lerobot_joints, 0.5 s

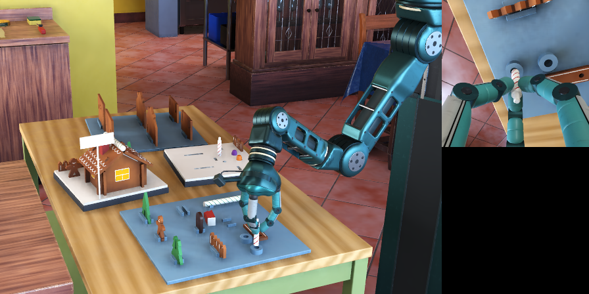R joints 13 31 95 24 -93 150, 570 -67 76, 0 0 -100, -90 -44 0, 7, tips 0 -11 152, 11 6 152, -10 6 152. Torso joints 602. Base. Camera 1558 825 783, -65 -67 -36, -72 69 2
{"j1.pos": 13.0, "j2.pos": 30.8, "j3.pos": 95.3, "j4.pos": 23.9, "j5.pos": -92.7, "j6.pos": 149.5, "grip.pos": 4, "thumb_x.pos": 0.0, "thumb_y.pos": -10.8, "thumb_z.pos": 151.8, "index_x.pos": 11.1, "index_y.pos": 6.4, "index_z.pos": 151.7, "middle_x.pos": -9.7, "middle_y.pos": 5.6, "middle_z.pos": 152.2, "t1.pos": 601.7, "forward.pos": 0.0, "left.pos": 0.0, "turn_left.pos": 0.0}

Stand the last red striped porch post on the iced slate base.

{"j1.pos": 24.9, "j2.pos": 27.0, "j3.pos": 106.7, "j4.pos": 24.9, "j5.pos": -100.0, "j6.pos": 152.1, "grip.pos": 0, "thumb_x.pos": 0.0, "thumb_y.pos": -0.8, "thumb_z.pos": 146.3, "index_x.pos": -0.9, "index_y.pos": -0.6, "index_z.pos": 144.7, "middle_x.pos": 4.1, "middle_y.pos": -2.0, "middle_z.pos": 143.8, "t1.pos": 601.7, "forward.pos": -0.2, "left.pos": 0.0, "turn_left.pos": 0.0}
